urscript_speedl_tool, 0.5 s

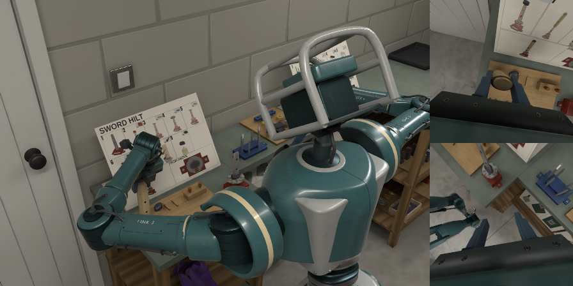R 259 784 1221, -47 88 -7, -15 0 99, 55. L -244 828 1026, -22 93 28, 78 0 62, 37. Base. Camera 1791, -1 55 84, 100 1 0

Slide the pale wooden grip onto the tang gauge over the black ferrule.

speedl(in_tool([0.000, 0.000, 0.000, 0.00, 0.00, 0.00]), a=5) # right
rq_move(128) # right
speedl(in_tool([0.026, 0.093, -0.147, 0.00, 0.00, 0.00]), a=5) # left
rq_move(255) # left
set_base([0.000, 0.000, 0.000])
